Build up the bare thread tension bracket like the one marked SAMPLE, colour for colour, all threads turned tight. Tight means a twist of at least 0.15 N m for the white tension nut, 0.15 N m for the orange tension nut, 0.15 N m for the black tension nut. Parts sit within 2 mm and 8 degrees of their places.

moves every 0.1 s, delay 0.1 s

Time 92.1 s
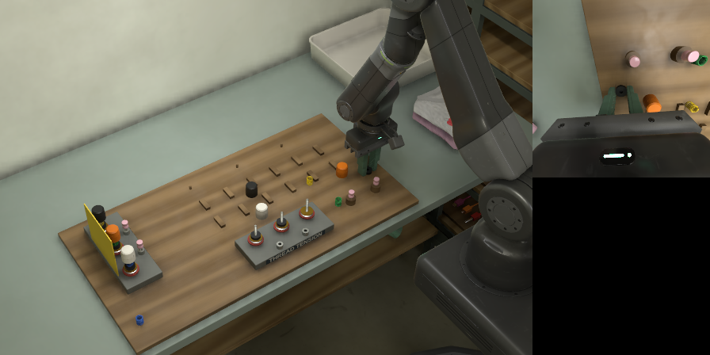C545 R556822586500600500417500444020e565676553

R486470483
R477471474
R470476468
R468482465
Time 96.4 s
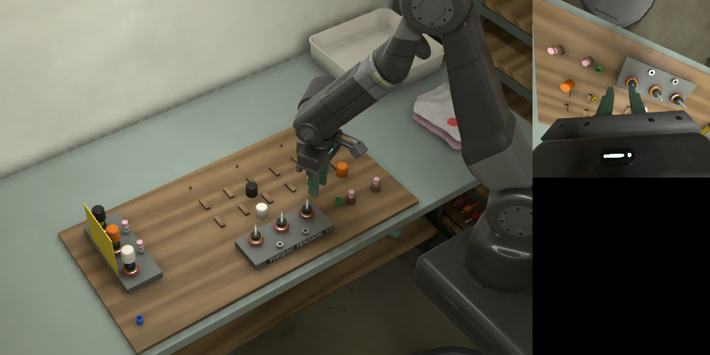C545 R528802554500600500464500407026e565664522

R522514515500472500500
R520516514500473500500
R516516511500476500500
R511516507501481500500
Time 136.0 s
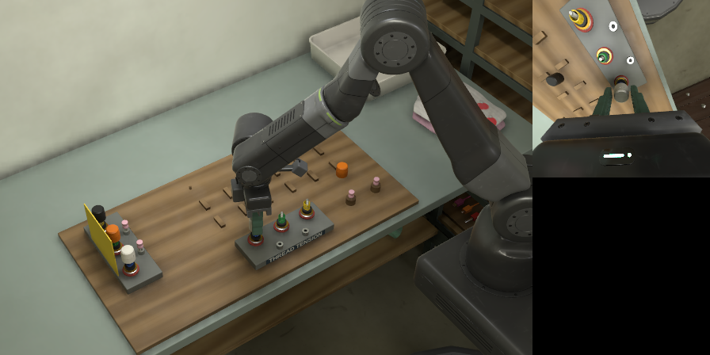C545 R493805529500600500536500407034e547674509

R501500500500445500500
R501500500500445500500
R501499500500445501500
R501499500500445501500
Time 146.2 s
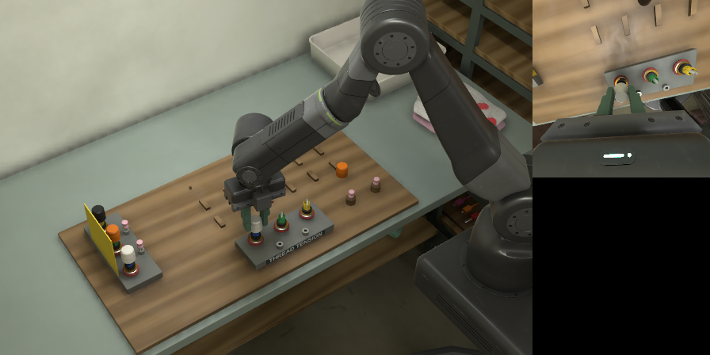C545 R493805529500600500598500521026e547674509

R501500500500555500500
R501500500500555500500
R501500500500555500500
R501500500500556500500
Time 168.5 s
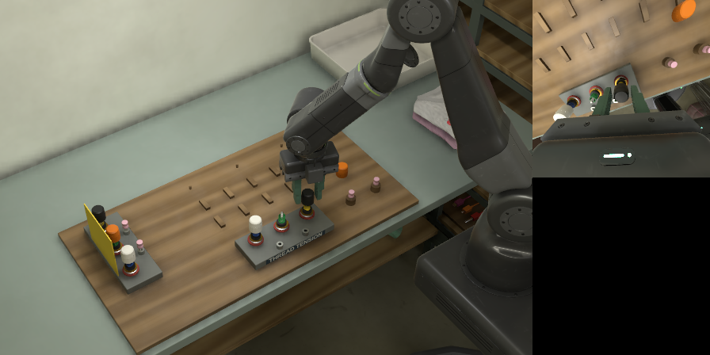C545 R520805547500600500583500555034e559667519

R501499500500449500500
R501499500500468500500
hold
hold
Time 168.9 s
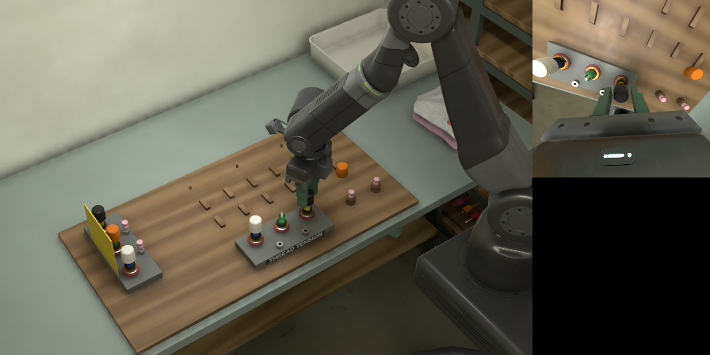C545 R520805547500600500547500588034e559667519

R501499500500500500481
hold
hold
hold
R501500500
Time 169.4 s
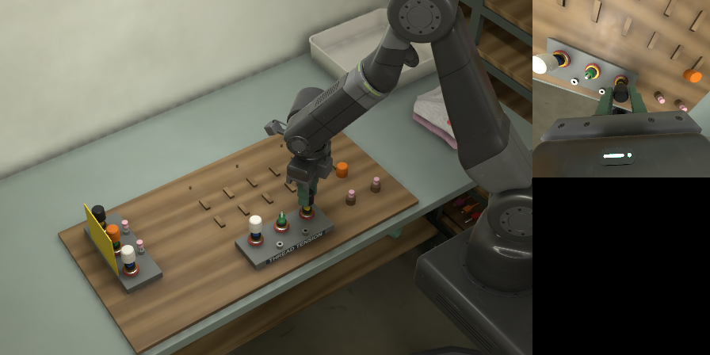C545 R520805547500600500547500588026e559667519

hold
R501500500500504500500
R501500500500523500500
R501500500500544501500
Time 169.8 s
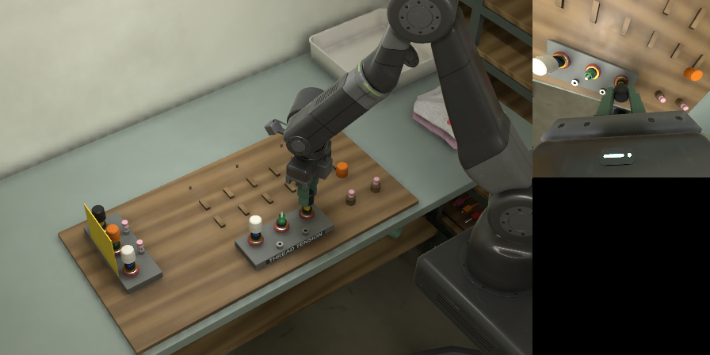C545 R520805547500600500560500580026e559667519

R501500500500553501500
R501500500500555500500
R501500500500555500500
R501500500500555500500
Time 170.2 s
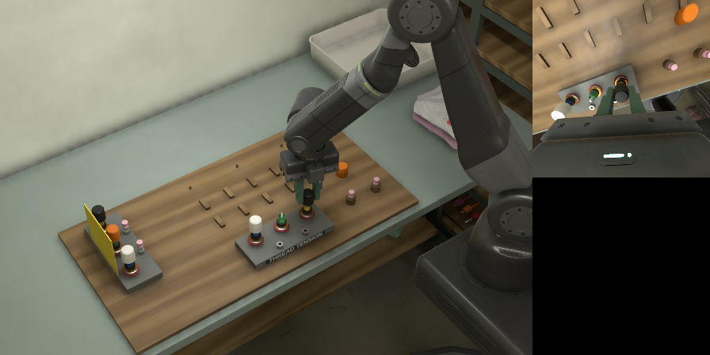C545 R520805547500600500599500511026e559667519

R501500500500555500500
R501500500500555500500
R501500500500555500500
R500500500500556500500
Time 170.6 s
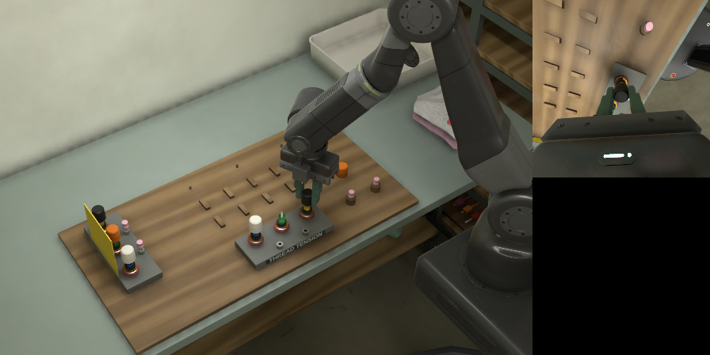C545 R520805547500600500568500426026e559667519

R500500500500556500500
R500500500500555500500
R500500500500555500500
R500500500500555500500
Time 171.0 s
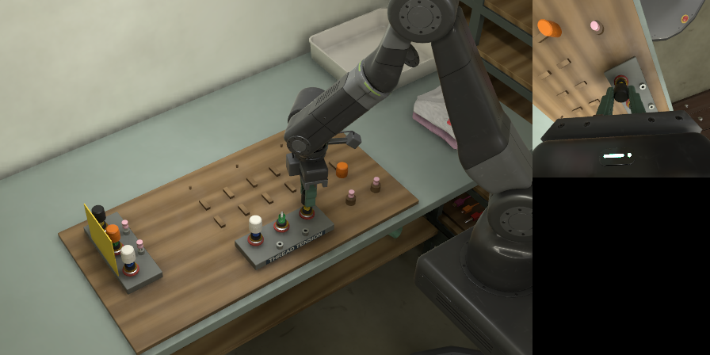C545 R520805547500600500490500400026e559667519

R500500500500555500500
R500500500500555500500
R500500500500555500500
R500500500500555500500
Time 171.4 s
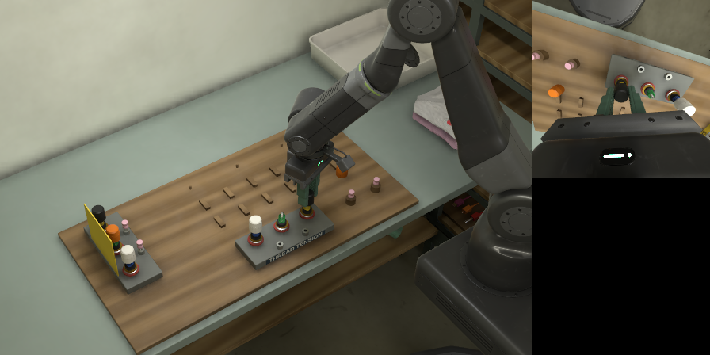C545 R520805547500600500420500440026e559667519

R500500501500555500500
R501500501500555500500
R501500501500555500500
R501500501500555500500
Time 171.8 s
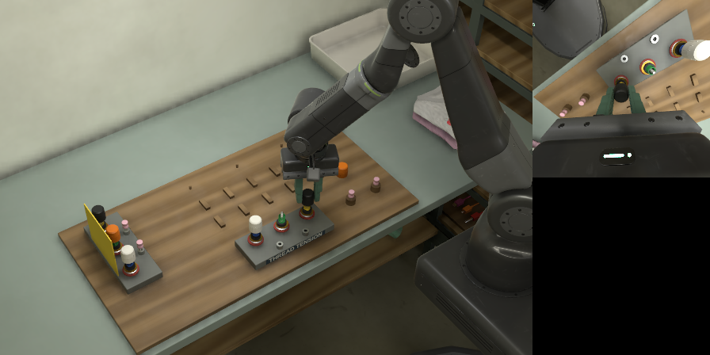C545 R520805547500600500400500509026e559667519

R501500500500555500500
R501500500500555500500
R501500500500555500500
R501500501500555500500
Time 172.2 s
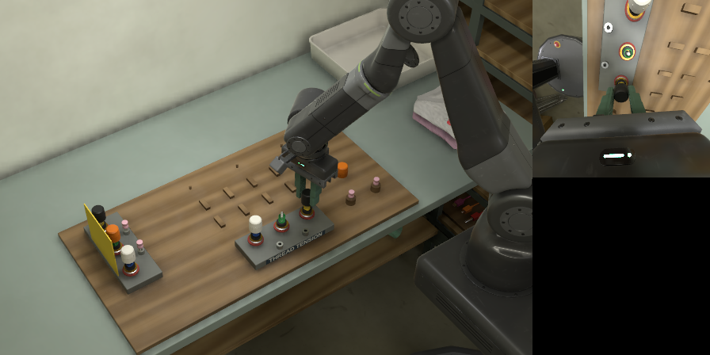C545 R520805547500600500448500586026e559667519

R501500501500555500500
R501500500500552500500
R501500500500532500500
R501500500500511500500
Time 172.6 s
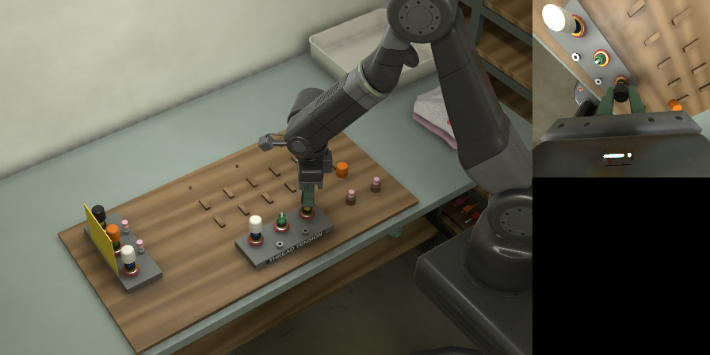C545 R520805547500600500505500600026e559667519

hold
hold
R501500500500500500510
R501500500500500500508
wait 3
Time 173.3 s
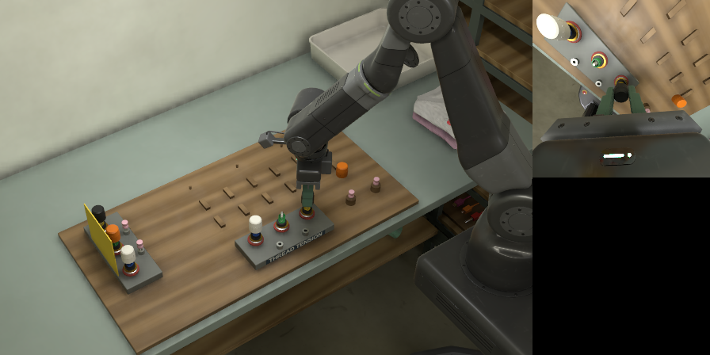C545 R520805547500600500506500600034e559667519

hold
R501499500500496500500
R501499500500477500500
R501499500500456500500
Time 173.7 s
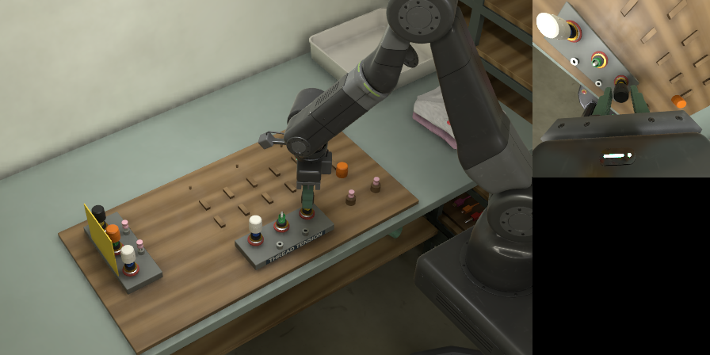C545 R520805547500600500491500600034e559667519

R501499500500447500500
R501499500500445500500
R501500500500445500500
R501500500500445500500
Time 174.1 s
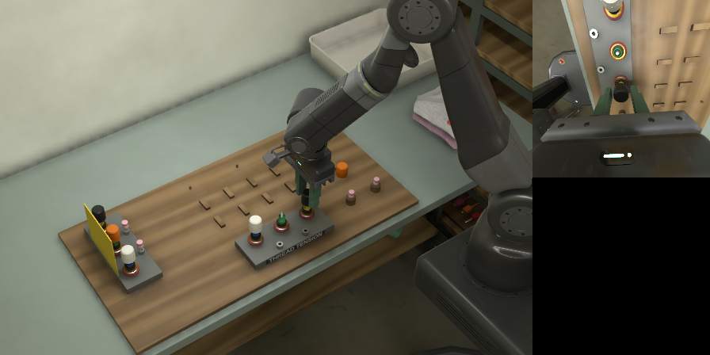C545 R520805547500600500428500569034e559667519

R501500500499445500500
R501499500499445500500
R501499500500445500500
R501499500500445500500
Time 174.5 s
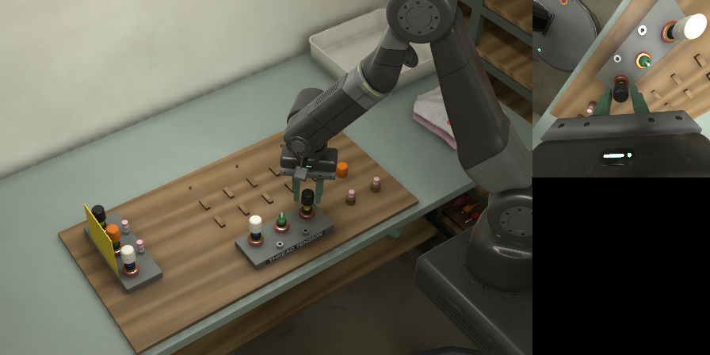C545 R520805547500600500400500493034e559667519

R501500500500445500500
R501500500500445500500
R501499500500445500500
R501499500500445500500
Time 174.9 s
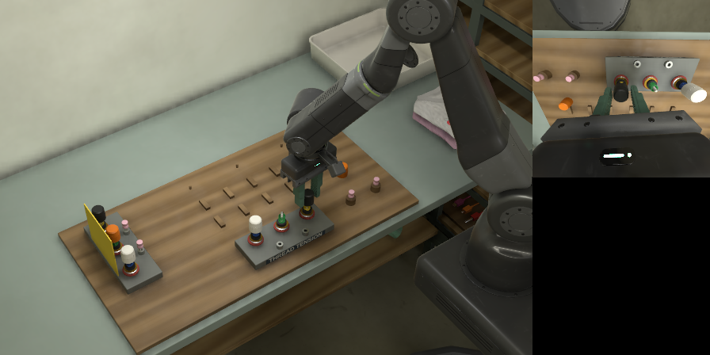C545 R520805547500600500447500415034e559667519

R501499500500445500500
R501500500500445500500
R501500500500445500500
R502499500500445500500
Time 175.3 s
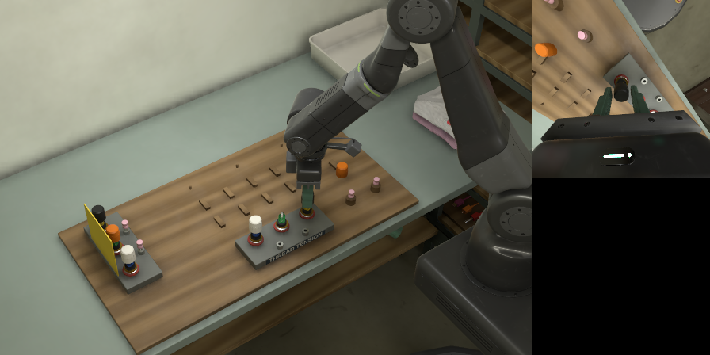C545 R520805547500600500527500404034e558667519

R502499500500445500500
R501499500500445500500
R501500500500445500500
R501500500500445500500
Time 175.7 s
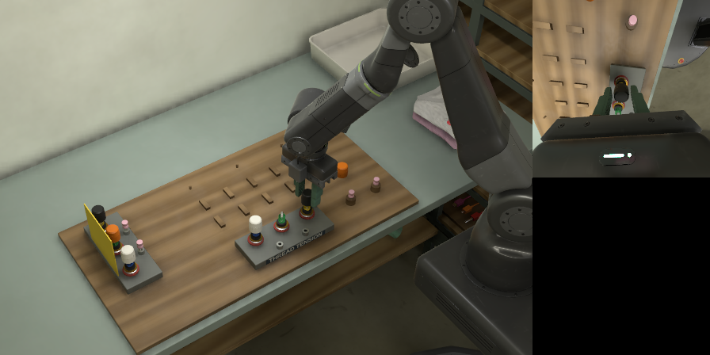C545 R520805547500600500584500446034e559667519

R501499500500445500500
R501499500500445500500
R501499500500445500500
R501500500500445500500
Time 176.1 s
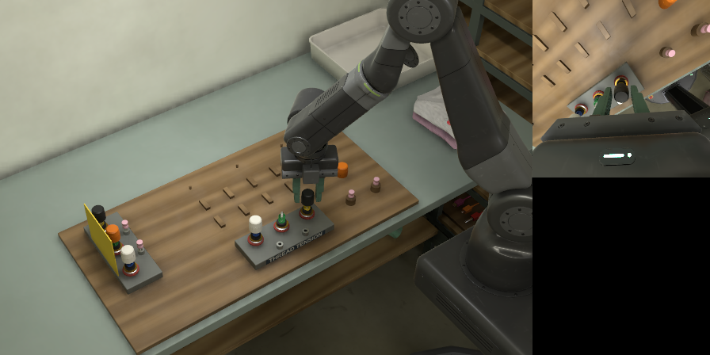C545 R520805547500600500596500526034e559667519

R501500500500445500500
R501499500500448500500
R501499500499468500500
R501499500499489500500
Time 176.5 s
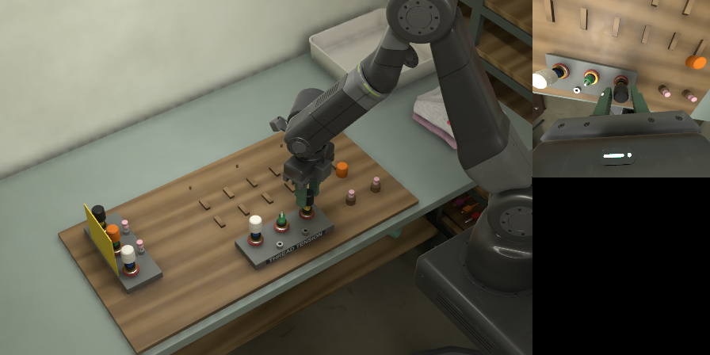C545 R520805547500600500549500587034e559667519

hold
R501500500500500501482
hold
R501499500
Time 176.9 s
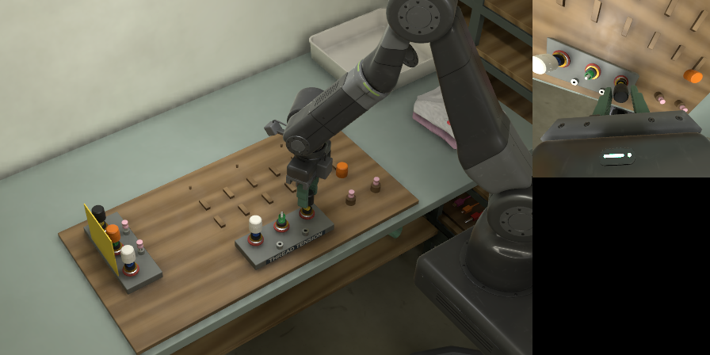C545 R520805547500600500547501588026e559667520

R501499500
R501499500501504500500
R501499500500523500500
R501499500500544500500
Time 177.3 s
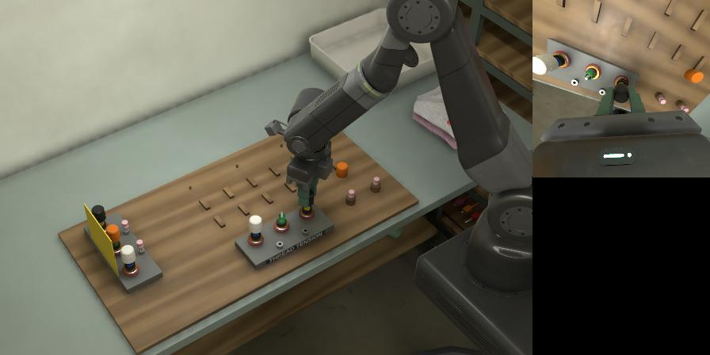C545 R520805547500600500553500585026e559667520

R501499500500553500500
R501499500500555500500
R501499500500555500500
R501499500500555500500
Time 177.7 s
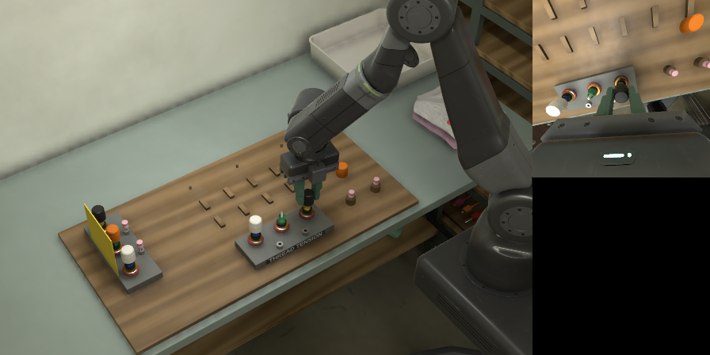C545 R520805547500600500599500511026e559667520

R501499500500555500500
R501499500500555500500
R501499500500555500500
R500499500500556500500
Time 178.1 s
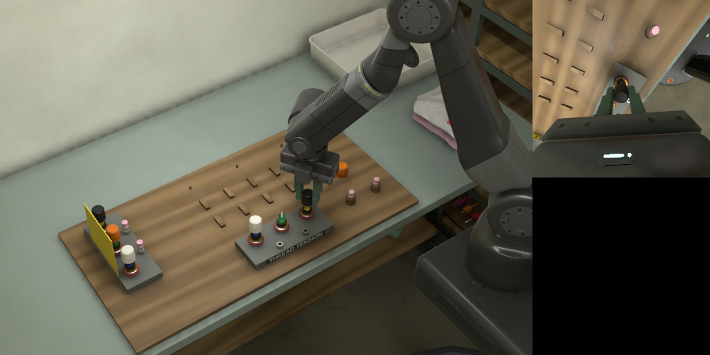C545 R520805547500600500575500434026e559667519

R500499500500556500500
R500499500500555500500
R500499500500555500500
R500499500500555500500
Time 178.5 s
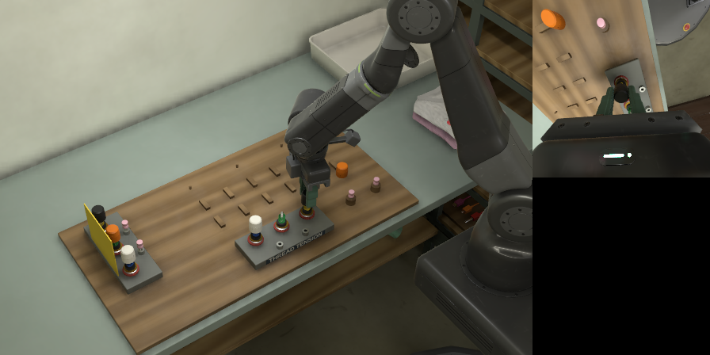C545 R520805547500600500501500400026e558667519

R500499500500555500500
R500499500500555500500
R500499500500555501500
R500499501500555501500
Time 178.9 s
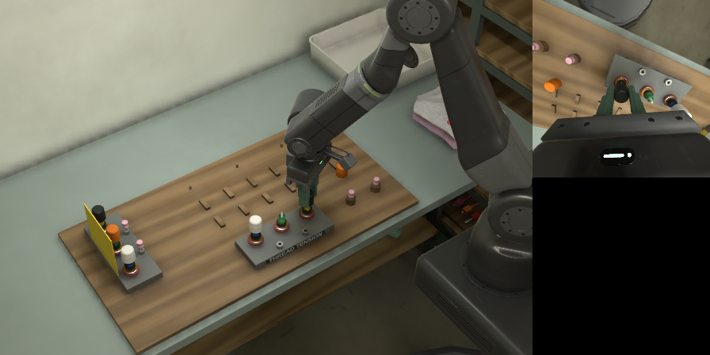C545 R520805547500600500434501425026e558667519

R500499501500555501500
R500499501500555501500
R500499501500555501500
R501499501500555501500
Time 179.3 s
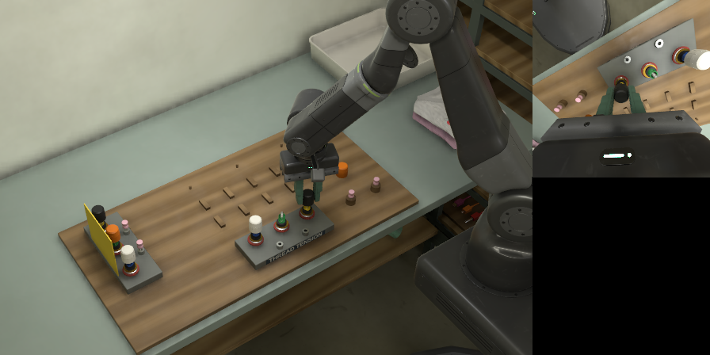C545 R520805547500600500400500509026e558667519

R501499501500555501500
R501499501501555500500
R501499501501556500500
R501499501501556500500
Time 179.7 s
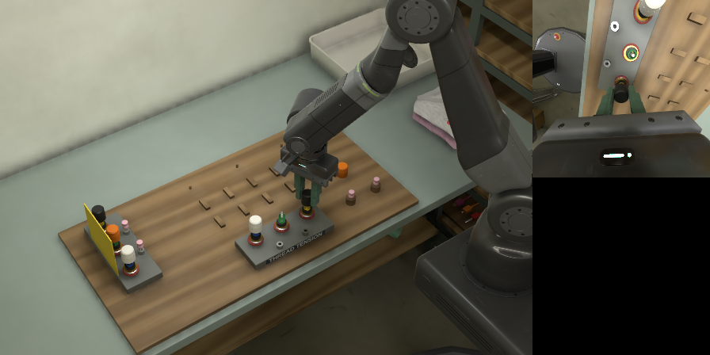C545 R520805547500600500440501580026e558667520

R501499501501555500500
R501499501501551500500
R501499500501532500500
hold
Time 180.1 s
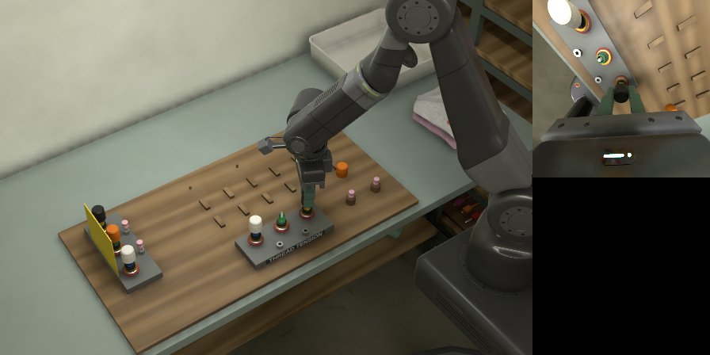C545 R520806547500600499505501600026e558668520

hold
R501499500501500500500
hold
R501499500501500500510
R501499500501500500509
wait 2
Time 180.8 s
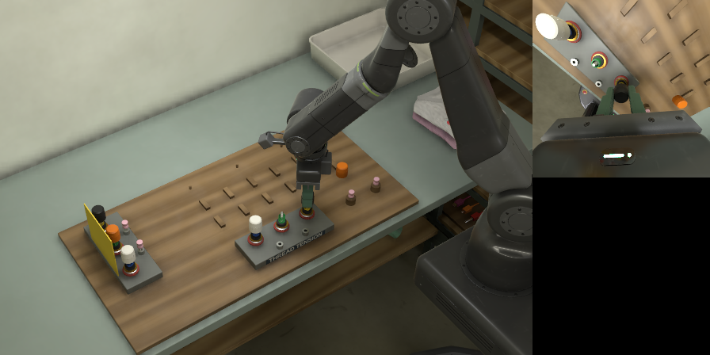C545 R520806547500600499506501600029e558667520

hold
hold
R502499500500496500500
R502499500500477500500
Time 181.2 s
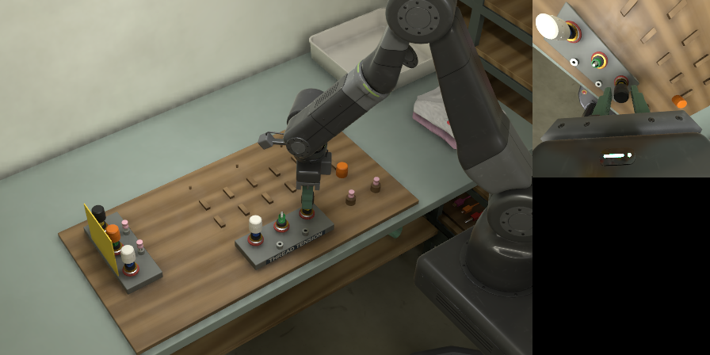C545 R520805547500600500503500600035e558667519

R501500500500456500500
R501500500500447500500
R501499500500445500500
R501499500500445500500
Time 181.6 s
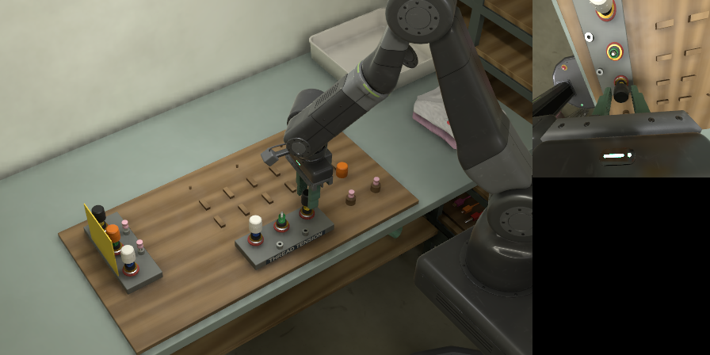C545 R520805547500600500435500576035e558667519

R501499500499445500500
R501499500499445500500
R501499500500445500500
R501500500500445500500
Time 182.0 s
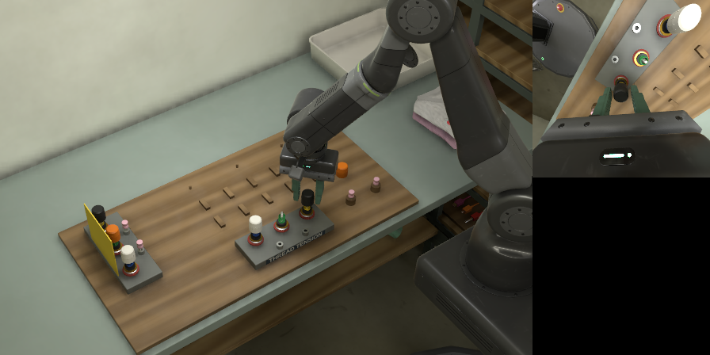C545 R520805547500600500400500493035e558667519

R501500500500445500500
R501499500500445500500
R501499500500445500500
R501499500500445500500
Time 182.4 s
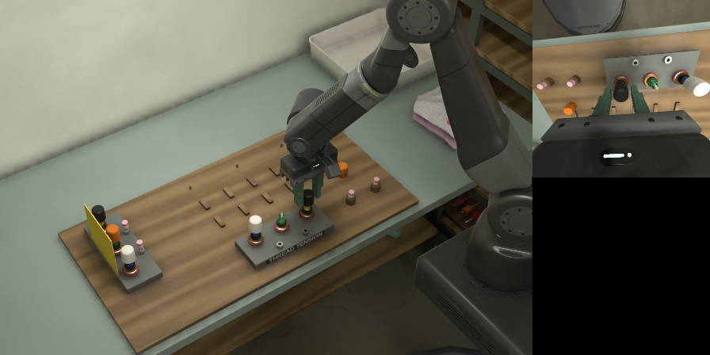C545 R520805547500600500430500428035e558667519

R501500500500445500500
R501500500500445500500
R501499500500445500500
R501499500500445500500
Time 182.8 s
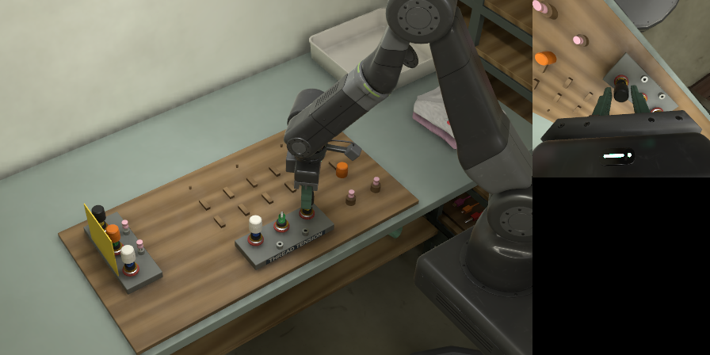C545 R520805547500600500517500401035e558667519

R501499500500445500500
R501500500500445500500
R501499500500445500500
R501499500500445500500
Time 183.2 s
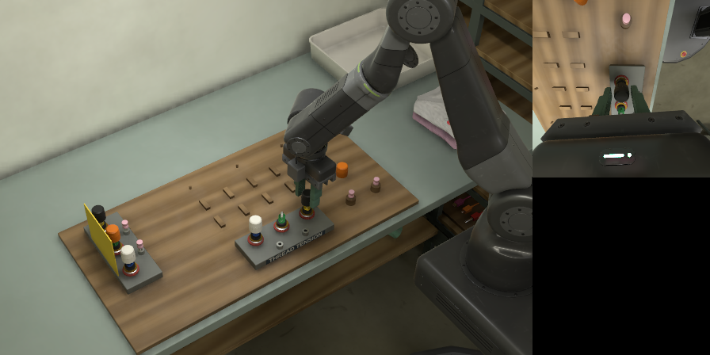C545 R520805547500600500578500438035e558667519

R501499500500445500500
R501500500500445500500
R501500500500445500500
R501499500500445500500
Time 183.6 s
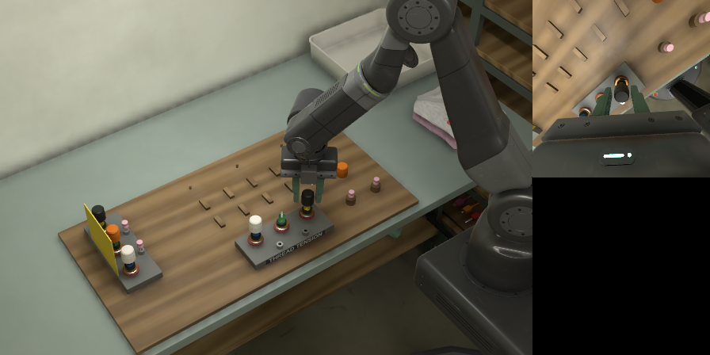C545 R520805547500600500596500527035e558667519

R501499500500445500500
R501499500500445500500
R501500500500449500500
R501499500500468500500
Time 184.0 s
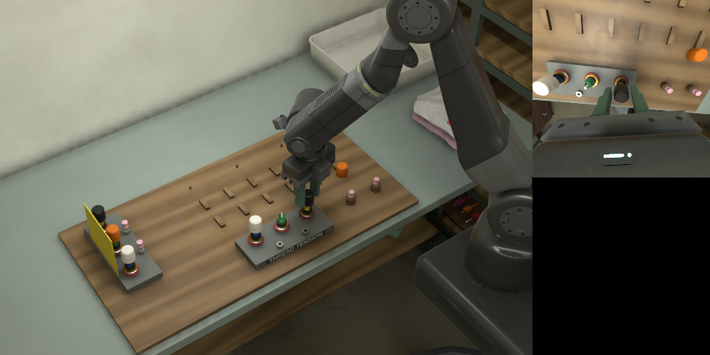C545 R520805547500600500551500586035e558667519

hold
R501499500500498500500
R501500500500500500481
hold
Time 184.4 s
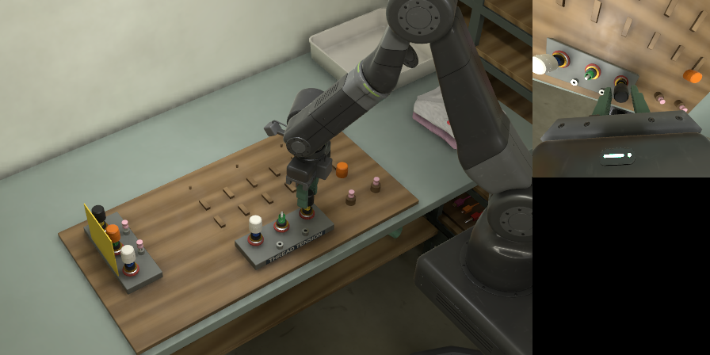C545 R520805547500600500547499588035e558667519

hold
hold
hold
hold
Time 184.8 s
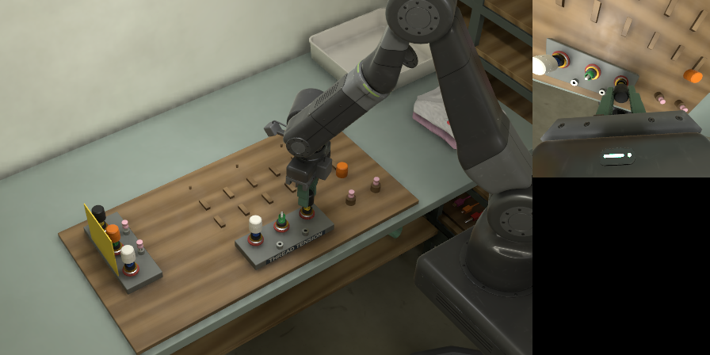C545 R520805547500600500548499588026e558667519

R502499500500504501500
R502499500500523501500
R502499500500544500500
R501499499499553500500
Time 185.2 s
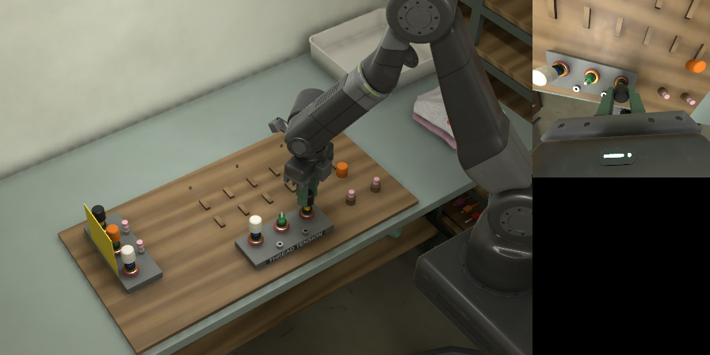C545 R520805547500600500581500559025e559667519

R501499499499555500500
R501499499500555500500
R501499499500555500500
R501499499500555500500
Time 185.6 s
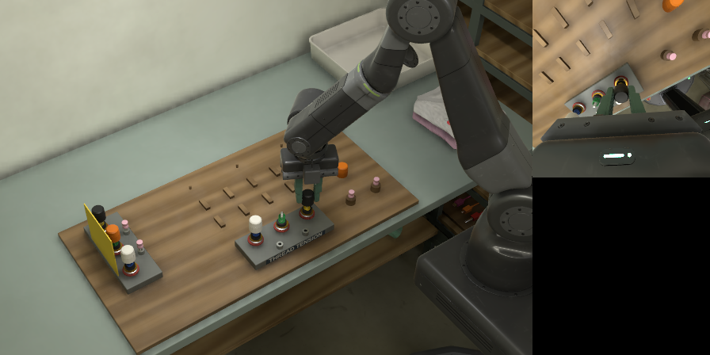C545 R520805548500600500600500490025e558667519

R501499499500555500500
R500499499500555500500
R500499499500555500500
R500499500500555500500
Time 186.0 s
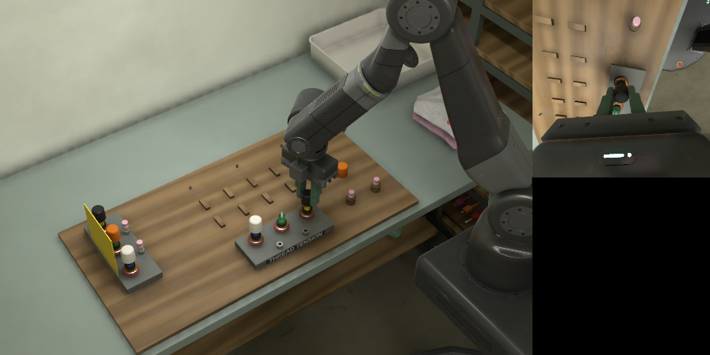C545 R520805547500600500560500420025e558667520

R500499500500556501500
R500499500500556500500
R500499500500555500500
R500499500501555500500
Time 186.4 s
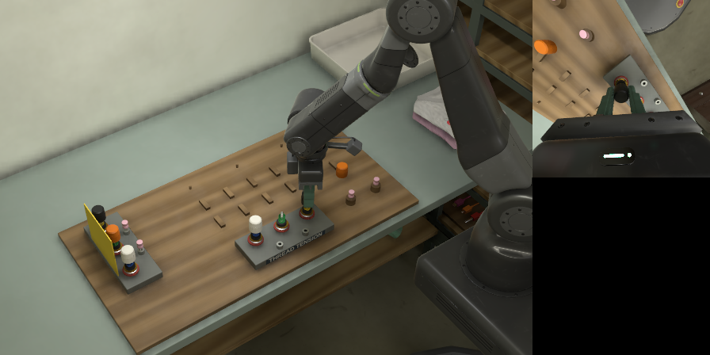C545 R520805547501600500470500405025e558667520

R500499500501555500500
R500499501501555501500
R500499501501555500500
R500499501501555500500
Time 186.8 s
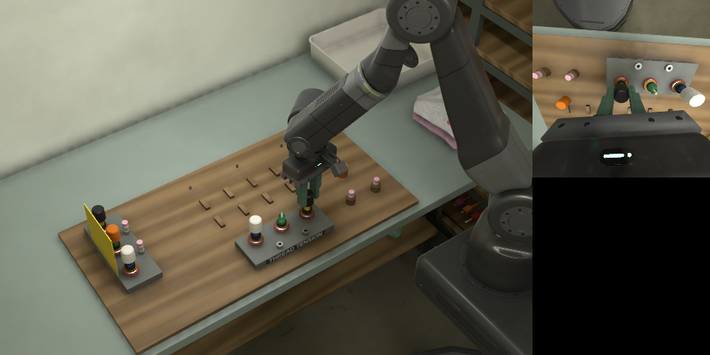C545 R520805547500600499414500449025e558667520

R500499501501555500500
R500499501501555500500
R501499501501555500500
R501499501501555500500
